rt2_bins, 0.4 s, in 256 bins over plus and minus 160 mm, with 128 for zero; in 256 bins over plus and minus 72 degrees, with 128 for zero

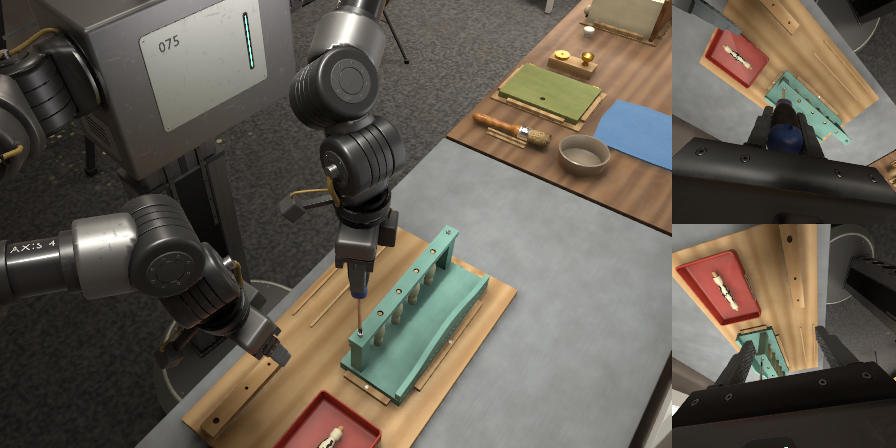R 460 -209 204, -4 31 -95, -99 -13 0, 84. L 524 -68 285, 0 0 -100, -57 82 0, 32. Base. Camera 860 -433 925, -49 47 -74, 71 71 -2

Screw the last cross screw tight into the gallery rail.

0 128 128 128 128 128 128 60 129 126 128 128 128 208 255 128 128 128
